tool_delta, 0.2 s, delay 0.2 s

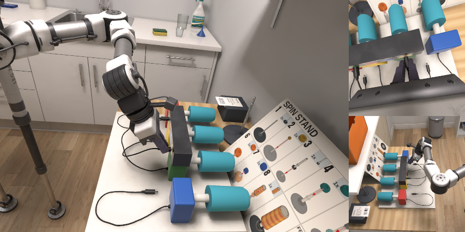R 24 417 447, 52 85 4, 7 0 -100, 11. Camera 553, 7 57 82, 99 -13 0

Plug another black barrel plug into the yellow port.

R508500504500501500489
